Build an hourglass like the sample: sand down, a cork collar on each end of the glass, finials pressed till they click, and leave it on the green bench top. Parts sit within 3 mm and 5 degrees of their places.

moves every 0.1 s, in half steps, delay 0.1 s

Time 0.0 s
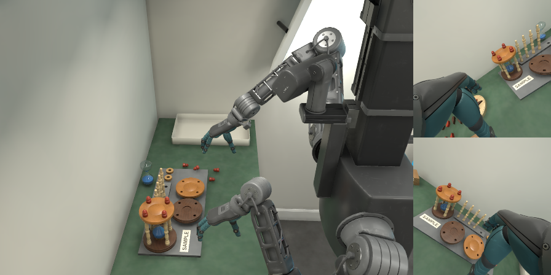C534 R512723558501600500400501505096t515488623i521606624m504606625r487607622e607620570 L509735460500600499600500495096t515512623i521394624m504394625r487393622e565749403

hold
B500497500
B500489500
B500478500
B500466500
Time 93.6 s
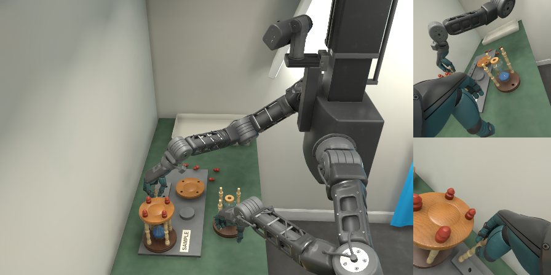C534 R450755532500600500402500482007t515535624i524556626m506559625r490540562e539725597 L520752478500600500553500415066t515493624i521413626m504412625r488412622e585685388

R568476510500492500500r500501497
R590496500500490500500e533530544
R597506483500490500500
R595508469498490499500t501517494r500501498
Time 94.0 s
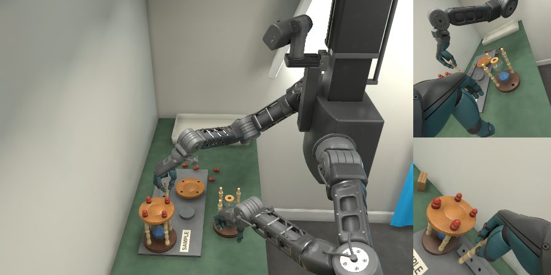C534 R465750532499600500403499476007t515535624i524556626m506559625r490541558e546731605 L520752479500600500553500415066t515493624i521413626m504412625r488412622e585685388

R596508460498488499500
R593508456500486500500
R590506454500488500500r500501499
R589506451498488499500
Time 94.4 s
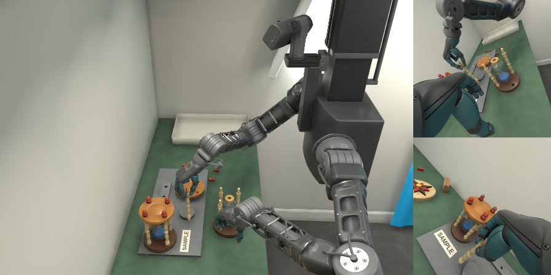C534 R483752525499600499405498468007t515535624i524556626m506559625r490542557e551735606 L520752478500600500553500415066t515493624i521413626m504412625r488412622e585685388

R590504449498490499500
R591500452500490500500e517514486
R592498458500488500500e516512488
R594500475500488500500e523516499
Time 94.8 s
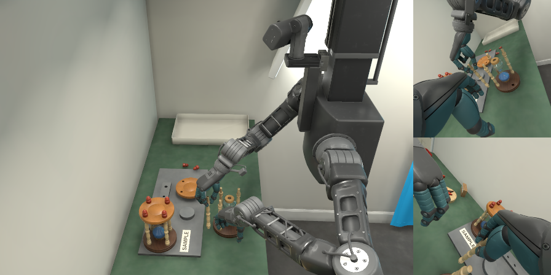C534 R503752514499600498408498461007t515535624i524556626m506559625r490543556e556740603 L520752478500600500553500415066t515493624i521413626m504412625r488412622e585685388

R598502493498488499500e532520513
R591502517498488499500e534516533
R578504532500490500500
R547512535500492500500
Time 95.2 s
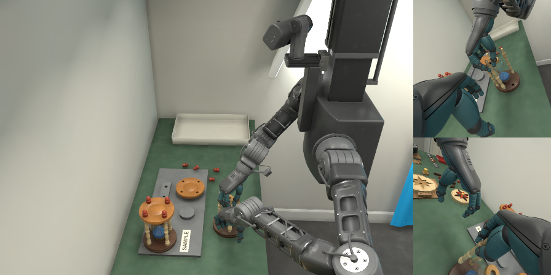C534 R524752512499600497412497453007t515535624i524556626m506559625r490543556e562743606 L520752478500600500553500415066t515493624i521413626m504412625r488412622e585685388

R518522529
R503516515
hold
hold
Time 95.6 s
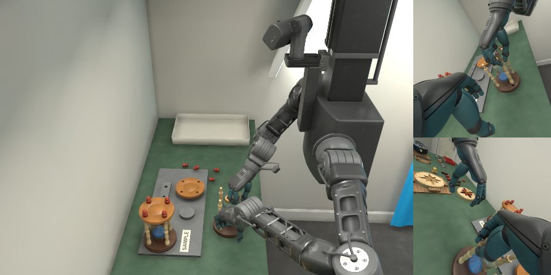C534 R530755518498600497414497449007t515535624i524556626m506559625r490543556e568744614 L520752478500600500553500415066t515493624i521413626m504412625r488412622e585685388

hold
hold
R498504499
R497508496
R499510497
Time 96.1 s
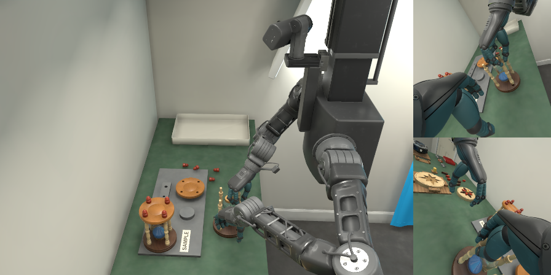C534 R530755518499600497414497449007t515535624i524556626m506559625r490543556e568744614 L520752478500600500553500415066t515493624i521413626m504412625r488412622e585685388

R498508499
R498508499
R500508500
R500508500
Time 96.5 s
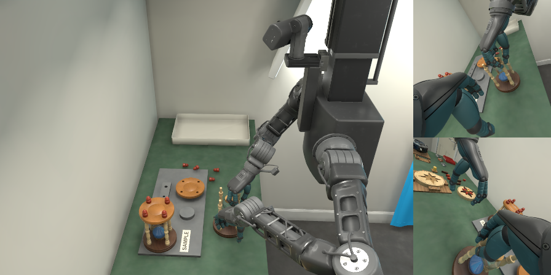C534 R530758517499600497414497449007t515535624i524556626m506559625r490543556e568744614 L520752478500600500553500415066t515493624i521413626m504412625r488412622e585685388

R500508500
R500508500
R500508500
R500508500
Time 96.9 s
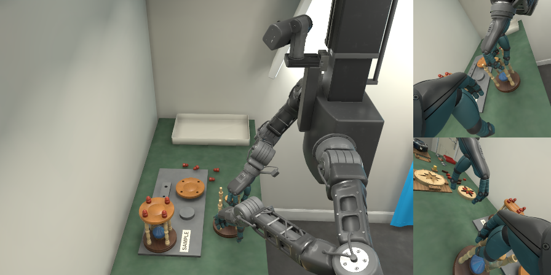C534 R530759517499600497414497449007t515535624i524556626m506559625r490543556e569745615 L520752478500600500553500415066t515493624i521413626m504412625r488412622e585685388

R500510500
R500500500
hold
hold
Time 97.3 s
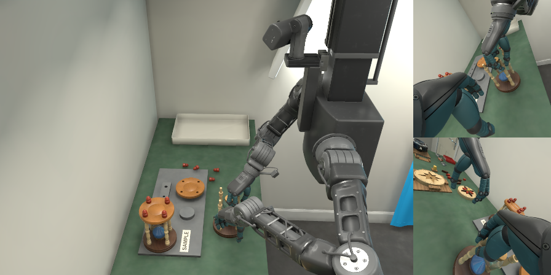C534 R530760517499600497414497449007t515535624i524556626m506559625r490543556e569745615 L520752478500600500553500415066t515493624i521413626m504412625r488412622e585685388

hold
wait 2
Rt501511497i499494498m500494498
Rt500503499i500499499m500498499
R499500502t500498500i500502500m500501500
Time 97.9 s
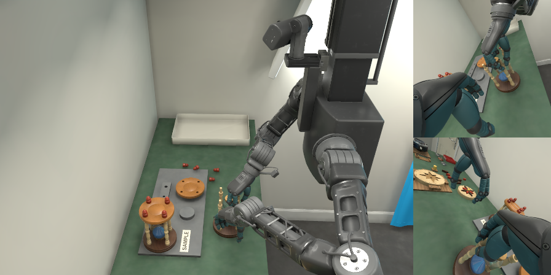C534 R530760517499600497414497449008t515534624i525556626m506560626r490543556e569745615 L520752478500600500553500415066t515493624i521413626m504412625r488412622e585685388

Rt500497500i500504500m500504500
R500500500t500496500i500505500m500505500
Ri499504500
Ri499505500m500501500r500499503
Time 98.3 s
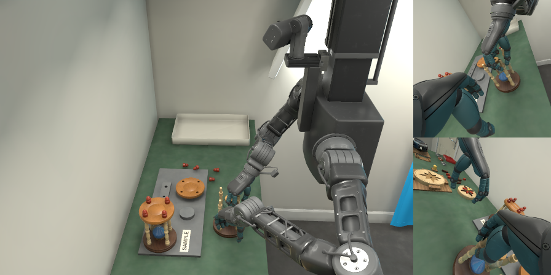C534 R530760517499600497414497449016t515531624i524560626m506564626r490543556e569745615 L520752478500600500553500415066t515493624i521413626m504412625r488412622e585685388

Rr500499505
Ri500502500r500499505
Rr500499505
R500492500r500499505
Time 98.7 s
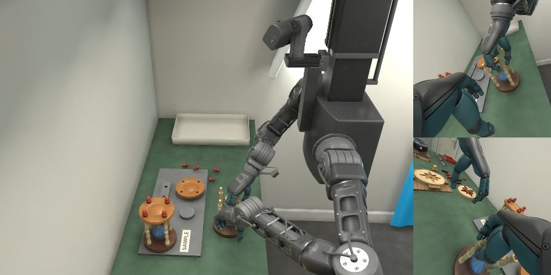C534 R530760517499600497414497449019t515530624i524564626m506564626r490541562e569745615 L520752478500600500553500415066t515493624i521413626m504412625r488412622e585685388

R502470501r500499504
R497450505
R487442516
R473448533
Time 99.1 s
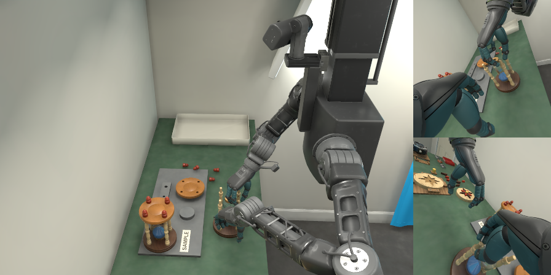C534 R529750519499600497414497449019t515530624i524564626m506564626r490540566e566744613 L520752478500600500553500415066t515493624i521413626m504412625r488412622e585685388

R450466561
R430486585503500499500
R422498594
R422506594
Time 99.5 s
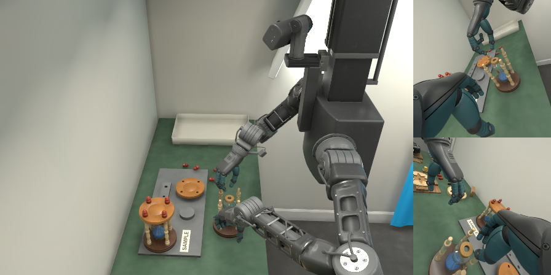C534 R515746535499600498414498449019t515530624i524564626m506564626r490540566e565738625 L520752478500600500553500415066t515493624i521413626m504412625r488412622e585685388

R423520592503500499500
R424534591
R426548587
R431560583
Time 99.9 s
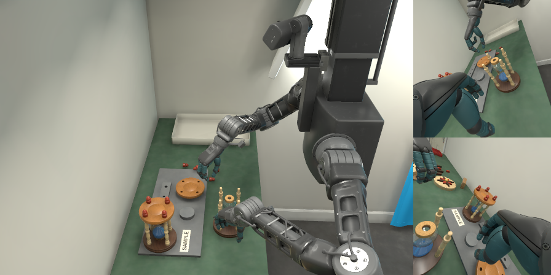C534 R500751553499600499414499449019t515530624i524564626m506564626r490540566e569733636 L520752478500600500553500415066t515493624i521413626m504412625r488412622e585685388

R433568579503500499500
R436568574
R444562567
R455556555
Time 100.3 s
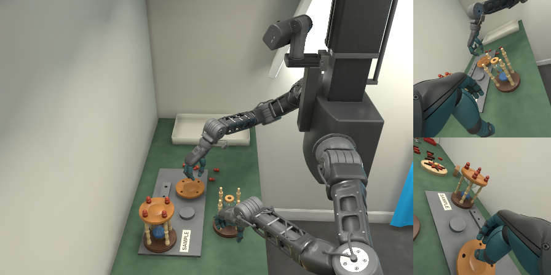C534 R486766570500600500414500449019t515530624i524564626m506564626r490540566e573730643 L520752478500600500553500415066t515493624i521413626m504412625r488412622e585685388

R472550535500502500500
R487540516
R495522504
hold
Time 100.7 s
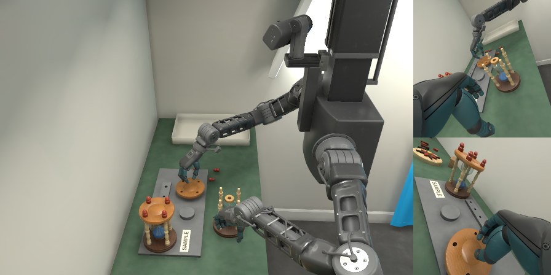C534 R481776577501600500413500450019t515530624i524564626m506564626r490540566e574730643 L520752478500600500553500415066t515493624i521413626m504412625r488412622e585685388

hold
hold
Ri500501500
Rt500489502i501514501m500506501r500500503
Rt497466500i500538496m500526500r499504521
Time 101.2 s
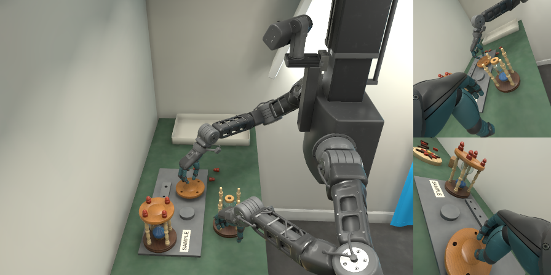C534 R481776577500600500413500450020t515530624i524565626m506564626r490540566e574730643 L520752478500600500553500415066t515493624i521413626m504412625r488412622e585685388

Rt500446490i499554487m499545494r497533546
Rt501447481i497547483m498555484r495570542
Rt501465482i497528486r498585516
Rt501484488i498514491r501560494
